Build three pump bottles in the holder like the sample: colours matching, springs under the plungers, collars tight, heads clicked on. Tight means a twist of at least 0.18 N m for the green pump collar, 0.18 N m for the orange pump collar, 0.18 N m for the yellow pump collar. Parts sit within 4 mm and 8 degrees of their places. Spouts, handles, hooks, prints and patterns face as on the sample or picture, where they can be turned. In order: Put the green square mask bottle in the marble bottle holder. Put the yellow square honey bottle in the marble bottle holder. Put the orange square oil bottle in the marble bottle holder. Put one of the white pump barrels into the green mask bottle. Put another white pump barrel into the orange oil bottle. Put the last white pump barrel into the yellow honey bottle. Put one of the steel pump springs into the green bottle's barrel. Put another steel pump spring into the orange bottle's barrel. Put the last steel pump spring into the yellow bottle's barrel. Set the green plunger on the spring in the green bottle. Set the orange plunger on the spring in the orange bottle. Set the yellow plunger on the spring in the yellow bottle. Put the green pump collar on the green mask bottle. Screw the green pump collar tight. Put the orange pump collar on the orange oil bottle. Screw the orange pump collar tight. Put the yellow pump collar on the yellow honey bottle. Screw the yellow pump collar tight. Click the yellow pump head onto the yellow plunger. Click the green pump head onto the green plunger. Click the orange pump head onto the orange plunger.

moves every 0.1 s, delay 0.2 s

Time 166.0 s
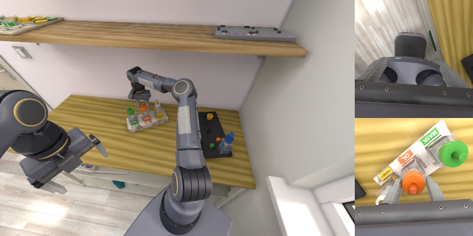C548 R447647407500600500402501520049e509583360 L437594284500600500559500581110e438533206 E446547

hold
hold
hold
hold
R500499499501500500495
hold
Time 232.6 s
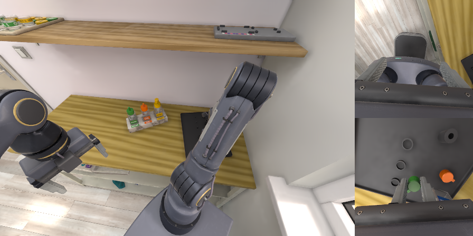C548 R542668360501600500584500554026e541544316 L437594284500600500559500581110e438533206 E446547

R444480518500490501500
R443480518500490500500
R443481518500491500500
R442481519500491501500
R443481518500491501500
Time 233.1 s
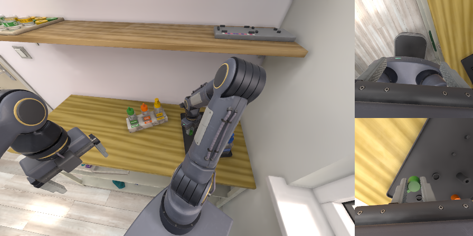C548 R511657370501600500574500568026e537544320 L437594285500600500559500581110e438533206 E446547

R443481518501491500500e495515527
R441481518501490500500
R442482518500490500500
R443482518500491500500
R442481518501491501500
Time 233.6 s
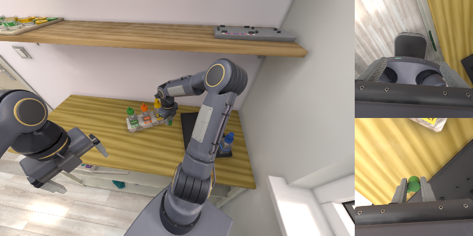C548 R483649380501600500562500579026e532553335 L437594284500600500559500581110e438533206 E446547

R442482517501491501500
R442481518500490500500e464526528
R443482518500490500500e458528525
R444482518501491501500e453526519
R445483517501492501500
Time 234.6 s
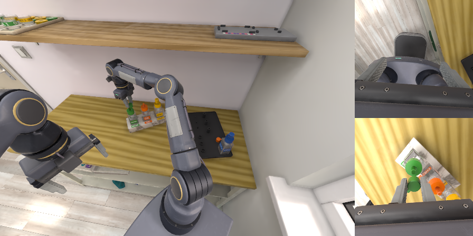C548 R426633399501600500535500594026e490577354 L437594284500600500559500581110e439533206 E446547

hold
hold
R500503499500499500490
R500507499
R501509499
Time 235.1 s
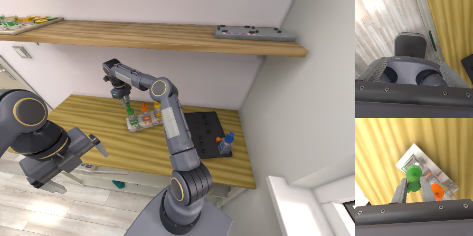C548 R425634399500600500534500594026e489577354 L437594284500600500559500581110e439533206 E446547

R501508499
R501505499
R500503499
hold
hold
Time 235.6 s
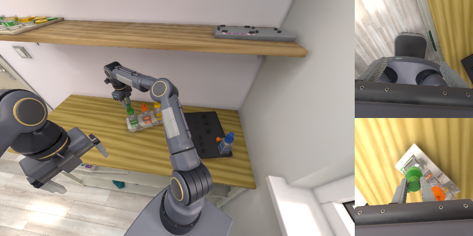C548 R425637399500600500534500594026e489578355 L437594284500600500559500581110e438533206 E446547

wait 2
R501503499
R501505499
R500507499
R500509499
R500511499
R501512499
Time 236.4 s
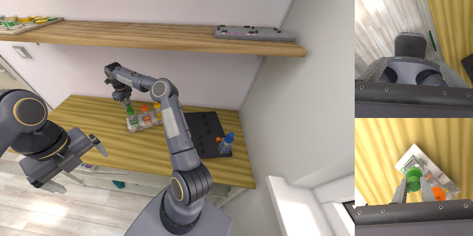C548 R425638400500600500534500594026e489579355 L437594284500600500559500581110e438533206 E446547

R501514499
R501516500
R501515499
hold
hold
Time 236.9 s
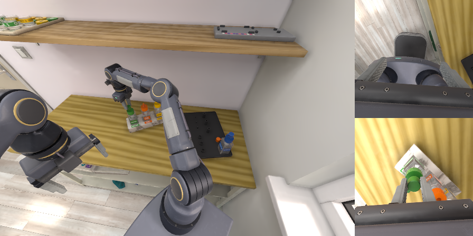C548 R425639400500600501534499594026e489579356 L437594285500600500559500581110e438533207 E446547

R501511500
R501507500
R501503500
R501500499500500500513
hold
R501500499
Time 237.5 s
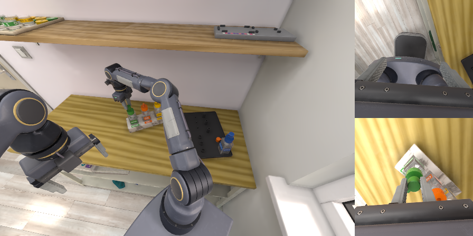C548 R425639399500600500534500594026e489579355 L437594284500600500559500581110e438533206 E446547

hold
hold
hold
hold
hold
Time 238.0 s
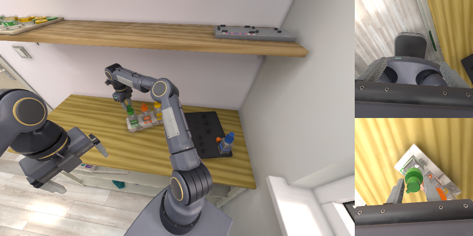C548 R425639399500600500534500594039e490578355 L437594284500600500559500581110e439533206 E446547

hold
R500498498
hold
R500499498
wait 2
R502489498
R505479497
R515476495500501500500e513489498
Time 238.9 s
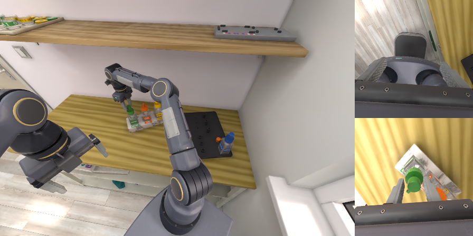C548 R425636399500600500534500594039e490578354 L437594284500600500559500581110e439533206 E446547

R527481493500501499500e526485499
R542493490500502498500
R552504487499503498500
R558512485499503498500
R561515484499504498500
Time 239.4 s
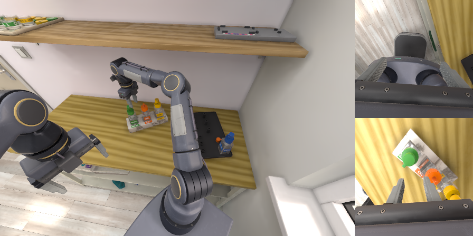C548 R442632395502600500537499593039e506568352 L437594284500600500559500581110e439533206 E446547

R561517484499504498500e544482482
R564518484498504498500
R563517484498503498500
R563516483499503498500
R561516484499503498500
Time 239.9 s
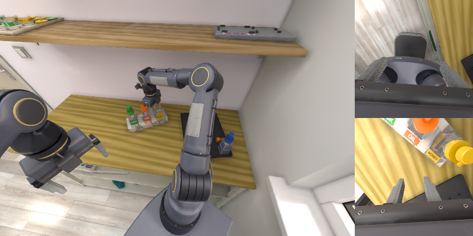C548 R479642386506600497543500590039e529557341 L437594284500600500559500581110e438533206 E446547

R562517484499504498500
R563517484499504498500e516488476
R562516484499503497500
R562517484499503497500
R561517484499504498500
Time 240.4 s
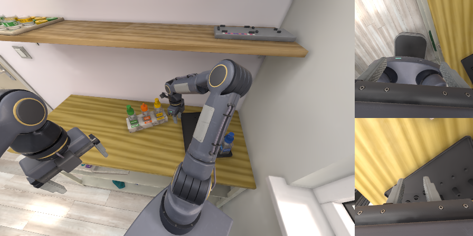C548 R512652378509599495549500587039e538548327 L437594284500600500559500581110e438533206 E446547

R562517484498504498500
R563517484499504498500
R563518484499504498500
R562518485499503498500e516506498
R559518485499503498500e519509500
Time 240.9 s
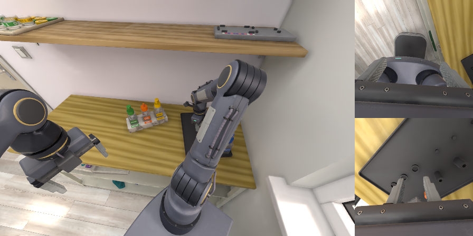C548 R542661371512599492555500584039e542547321 L437594284500600500559500581110e438533206 E446547

R552517487499503498500
R541515489
R526511492500501499500
R512505496
hold
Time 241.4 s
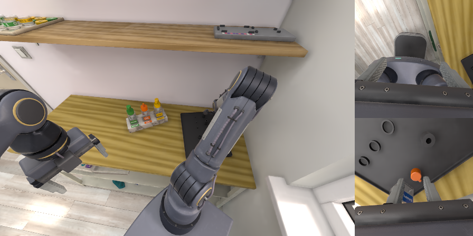C548 R567670365513599490558500581039e550551322 L437594284500600500559500581110e438533206 E446547

R500499499500500499500
hold
hold
R500510499
R499520499
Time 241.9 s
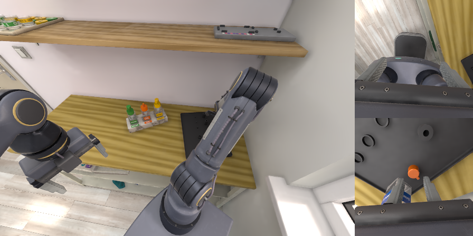C548 R568670365514598490559500581039e551552322 L437594284500600500559500581110e438533206 E446547

R499522499
R500517499
R500509499
hold
R500499499
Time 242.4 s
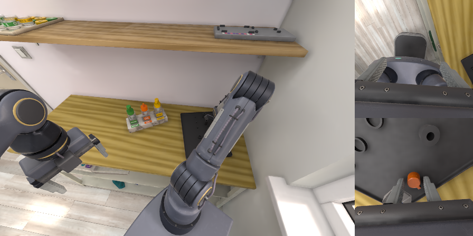C548 R568679365514598490559500581039e554557327 L437594284500600500559500581110e438533206 E446547

R500499499500500500483
hold
hold
hold
hold
hold
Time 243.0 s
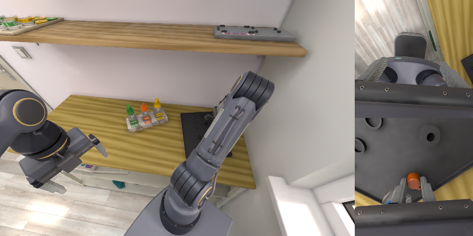C548 R568679365514598490559500581026e554557327 L437594284500600500559500581110e438533206 E446547

R500499499500500500495
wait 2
R500491499
R499482499
R491479501500502500500
R481481505500504500500
R467479511500508500500
R455477515500513500500e487493501
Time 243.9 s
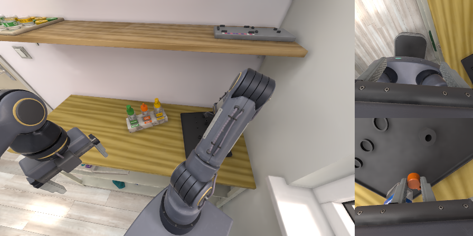C548 R562671367514598489562500579026e550552324 L437594284500600500559500581110e438533206 E446547

R446475518500515500500
R443476518500516500500
R440476519500516501500
R442477518500516501500
R442478519500517500500
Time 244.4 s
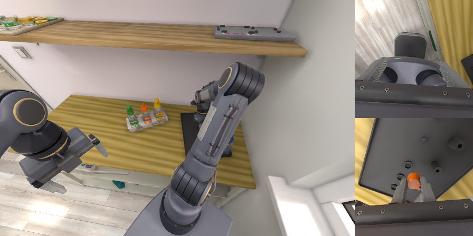C548 R536659376511598486580500560026e542550326 L437594284500600500559500581110e438533206 E446547

R441478519500517500500e490509518
R441478519500516500500e489511520
R441477519500516500500e485512521
R440478519501517500500e481513523
R441479519501517501500
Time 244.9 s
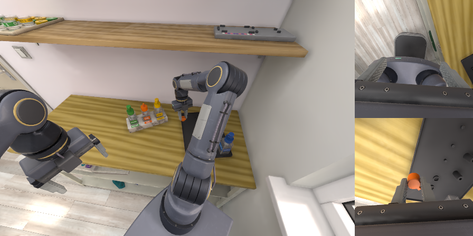C548 R504647387506598483594500534026e535554336 L437594284500600500559500581110e438533206 E446547

R441479519500516501500
R440480520500516500500
R439481520500516500500
R440482519501516500500
R444484518501516500500
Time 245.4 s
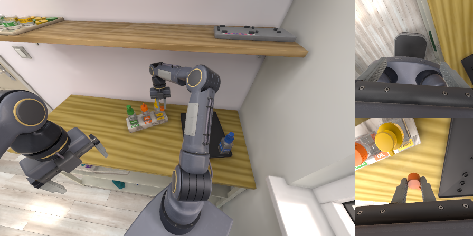C548 R469636399501598481600500501026e519564349 L437594284500600500559500581110e438533206 E446547

R448488517501514501500e456527516
R461496513501509501500e465525512
R476502508501505500500
R489502503
hold
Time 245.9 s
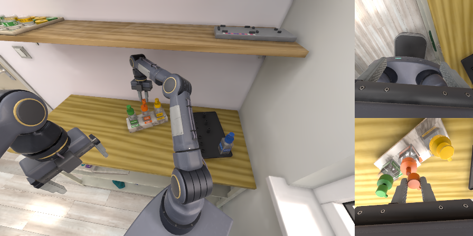C548 R448633406497598482598499483026e499576356 L437594284500600500559500581110e439533205 E446547

R500499498500500501500
hold
R500499499500500500490
R500503499
R500507498
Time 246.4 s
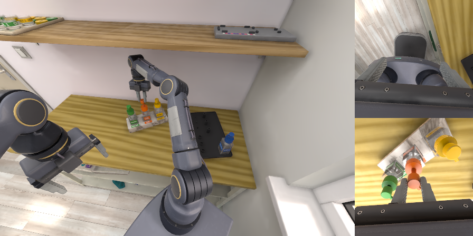C548 R447633407497598482598500482026e498576356 L437594284500600500559500581110e438533206 E446547

R501509498
R501508499
hold
hold
hold
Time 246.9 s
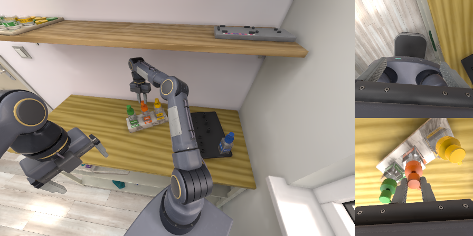C548 R447637407497598482598500482026e499577357 L437594284500600500559500581110e438533206 E446547

R500503498
R500505498
R501507499
R501509499
R500510499
R500512499
R501514499
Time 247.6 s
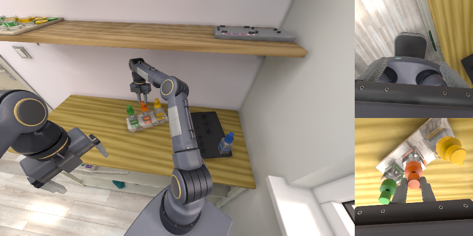C548 R447638407496598483598500482026e499577357 L437594285500600500559500581110e438533206 E446547

R501514499
R501515499
hold
hold
R500511499
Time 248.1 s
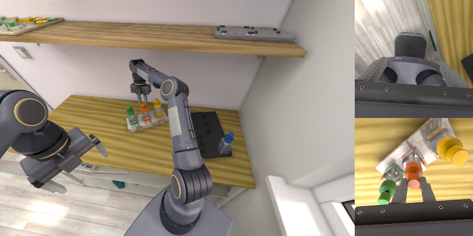C548 R447639408496598483598501482026e499578358 L437594285500600500559500581110e438533207 E446547

R500506499
R500503499
R501500499500500500513
R501499499
hold
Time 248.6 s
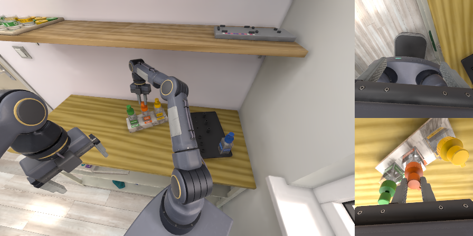C548 R447639407497598482598500482026e499577357 L437594284500600500559500581110e438533206 E446547

hold
hold
hold
hold
hold
R500491499
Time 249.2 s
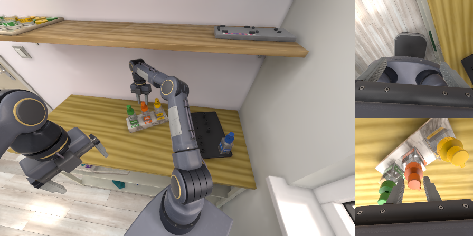C548 R447639407497598483598500482039e499577357 L437594284500600500559500581110e438533206 E446547

R502483500500500500540
R508478505502500500540
R517479512504500499540
R527485520506500499540
R533492527508500499540
